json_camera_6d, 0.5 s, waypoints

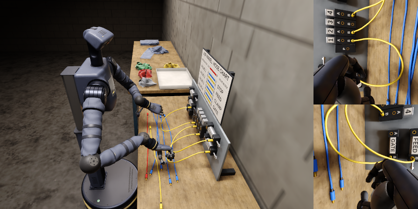R 74 345 1078, 37 93 -6, 82 -29 50, 11, tips 17 29 106, 17 65 108, 6 44 74, -10 40 66, -21 39 59. L 19 77 1466, 31 33 89, -88 -26 40, 11, tips 17 -28 106, 17 -65 108, 7 -43 75, -10 -40 66, -22 -39 59. Base. Camera 989, 1 -84 -54
{"right": {"position": [0.074, 0.345, 1.078], "rotation": [-0.446, 0.233, 0.864, 0.816, -0.290, 0.500], "gripper": 0.011, "thumb": [0.017, 0.029, 0.106], "index": [0.017, 0.065, 0.108], "middle": [0.006, 0.044, 0.074], "ring": [-0.010, 0.040, 0.066], "little": [-0.021, 0.039, 0.059]}, "left": {"position": [0.019, 0.077, 1.466], "rotation": [-0.366, 0.907, -0.209, -0.878, -0.262, 0.400], "gripper": 0.011, "thumb": [0.017, -0.028, 0.106], "index": [0.017, -0.065, 0.108], "middle": [0.007, -0.043, 0.075], "ring": [-0.010, -0.040, 0.066], "little": [-0.022, -0.039, 0.059]}, "base": [0.000, 0.000, 0.000]}

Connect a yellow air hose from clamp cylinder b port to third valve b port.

{"right": {"position": [0.025, 0.498, 0.950], "rotation": [-0.019, 0.125, 0.992, 1.000, -0.001, 0.019], "gripper": 0.010, "thumb": [0.017, 0.028, 0.107], "index": [0.017, 0.065, 0.108], "middle": [0.006, 0.044, 0.073], "ring": [-0.010, 0.040, 0.066], "little": [-0.021, 0.039, 0.059]}, "left": {"position": [-0.051, 0.155, 1.479], "rotation": [0.024, 0.954, -0.298, -0.999, 0.012, -0.041], "gripper": 0.011, "thumb": [0.017, -0.028, 0.107], "index": [0.017, -0.065, 0.108], "middle": [0.007, -0.043, 0.075], "ring": [-0.010, -0.040, 0.065], "little": [-0.021, -0.039, 0.059]}, "base": [0.000, 0.000, 0.000]}
